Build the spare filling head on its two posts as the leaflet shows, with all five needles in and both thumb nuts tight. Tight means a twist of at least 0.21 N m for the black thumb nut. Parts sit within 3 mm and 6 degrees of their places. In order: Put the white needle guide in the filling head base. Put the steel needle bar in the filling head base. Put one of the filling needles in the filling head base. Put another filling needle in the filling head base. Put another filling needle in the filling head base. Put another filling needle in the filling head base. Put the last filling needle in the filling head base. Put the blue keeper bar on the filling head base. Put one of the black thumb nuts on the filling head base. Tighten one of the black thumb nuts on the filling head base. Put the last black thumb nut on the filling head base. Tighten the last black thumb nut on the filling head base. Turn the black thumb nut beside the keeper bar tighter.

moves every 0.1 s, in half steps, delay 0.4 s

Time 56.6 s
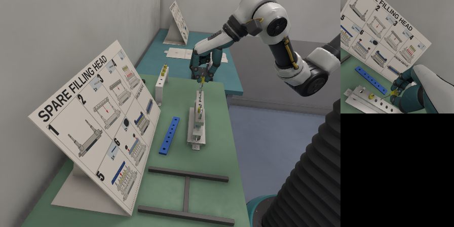C537 R529571390500600500401500513005t515536624i524557625m506556626r490543556l478542551e614572401

hold
R503500497501498502500
R503506497502498506500
R504514499
R504516499
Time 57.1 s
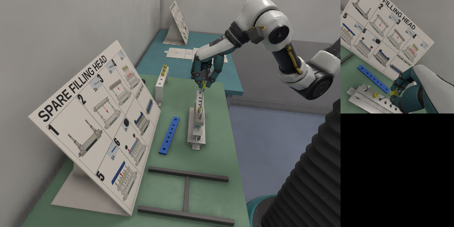C537 R529573390499600500401499513005t515536624i524557625m506556626r490543556l478542551e616572400

hold
R502502499
hold
hold
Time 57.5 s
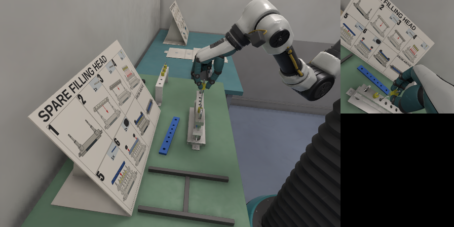C537 R529576390497600501401497512005t515536624i524557625m506556626r490543556l478542551e618574400

hold
R503506497
R504518499
R504530499
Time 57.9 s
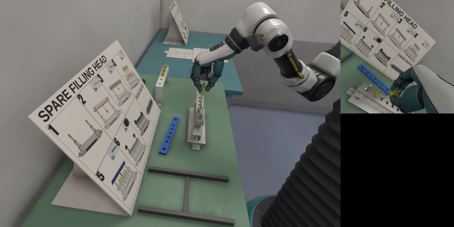C537 R529577390497600501401497512005t515536624i524557625m506556626r490543556l478542551e619574401

R504532499500502503500
R503528497
R503524497t499511496i498493497
R502518499
R502516499
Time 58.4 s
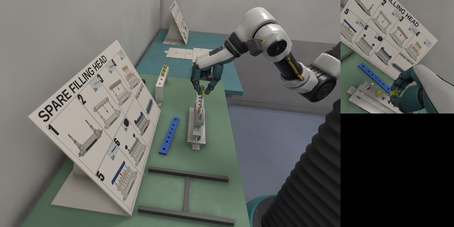C537 R529581390497600501401497512005t515536624i524557625m506556626r490543556l478542551e622576401

R502510499
hold
hold
hold
